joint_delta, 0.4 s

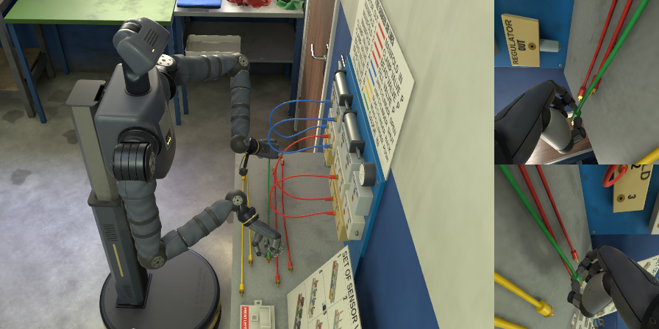R joints 2 14 -31 113 -37 -87 12, 460 -232 853, 5 -65 -76, 100 5 2, 1, tips 18 35 106, 18 59 108, 7 44 65, -10 40 58, -21 40 52. L joints 74 40 -122 115 15 -96 80, 460 271 852, 6 65 -75, -100 7 -2, 2, tips 18 -34 106, 18 -59 108, 7 -44 64, -10 -41 57, -21 -41 52. Torso joints 757. Base. Camera 407 -1213 2197, -2 73 -68, 100 4 1

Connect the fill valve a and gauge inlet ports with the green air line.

R530575557575669589422499t501510495i502488494m500501498r499501498l501500500 L524523460628384498511498t501491495i502510494m500499499r500499499l500499499 B500500500
